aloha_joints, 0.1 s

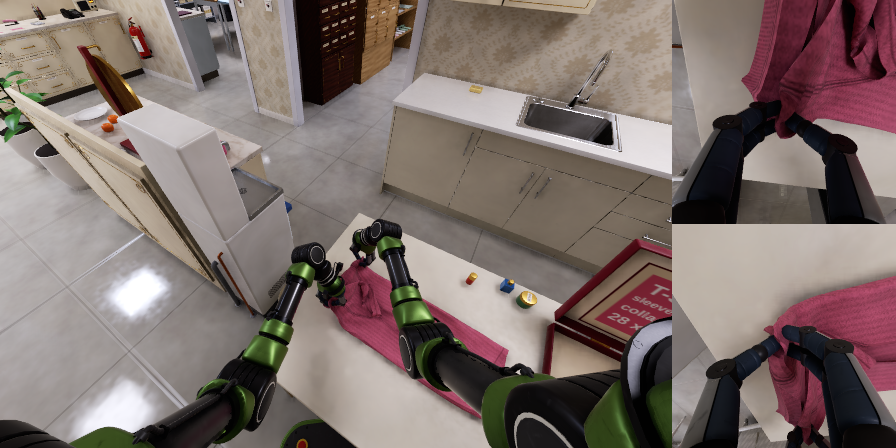R joints -1 22 70 29 -63 132, 653 -160 92, 0 0 -100, -73 -68 0, 1, tips 0 -12 144, 12 6 145, -12 7 146. L joints -23 17 77 40 -99 86, 499 -32 93, 0 0 -100, -53 -85 0, 0, tips 0 8 144, 12 -9 147, -12 -10 147. Torso joints 734. Base. Head -6 49. Camera 113 -8 937, 65 -6 -75, -10 -100 0
[-0.402, 0.305, 1.343, 0.695, -1.733, 1.495, 0.00, 0.000, 0.008, 0.144, 0.012, -0.009, 0.147, -0.012, -0.010, 0.147, -0.024, 0.383, 1.226, 0.503, -1.102, 2.299, 0.01, 0.000, -0.012, 0.144, 0.012, 0.006, 0.145, -0.012, 0.007, 0.146, 0.734, 0.000, 0.000, 0.000, -0.099, 0.851]

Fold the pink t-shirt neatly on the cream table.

[-0.439, 0.293, 1.441, 0.708, -1.777, 1.581, 0.00, 0.000, -0.018, 0.128, 0.012, 0.015, 0.134, -0.012, 0.012, 0.135, 0.006, 0.345, 1.365, 0.494, -1.207, 2.324, 0.00, 0.000, 0.015, 0.129, 0.012, -0.014, 0.135, -0.012, -0.015, 0.134, 0.734, 0.000, 0.000, 0.000, -0.098, 0.851]
